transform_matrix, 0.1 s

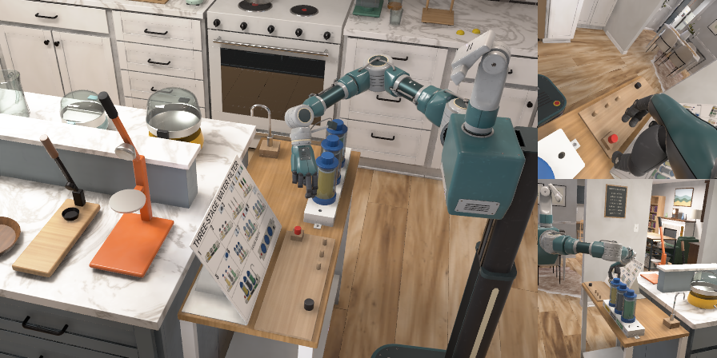R 482 -109 1034, -1 1 -100, -29 96 1, 48, tips 15 15 124, 24 78 126, 6 78 125, -10 40 66, -21 39 60. Base. Camera 415 1377 2185, 10 -79 -60, -99 -14 2
matrix: -0.956 -0.292 -0.005 0.482 -0.292 0.956 0.009 -0.109 0.002 0.011 -1.000 1.034; gripper: 0.048; thumb: 0.015 0.015 0.124; index: 0.024 0.078 0.126; middle: 0.006 0.078 0.125; ring: -0.010 0.040 0.066; little: -0.021 0.039 0.060
base: 0.000 0.000 0.000

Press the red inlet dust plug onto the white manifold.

matrix: -0.810 -0.587 -0.001 0.487 -0.587 0.810 0.005 -0.095 -0.002 0.005 -1.000 1.012; middle: 0.006 0.079 0.125; little: -0.021 0.039 0.059
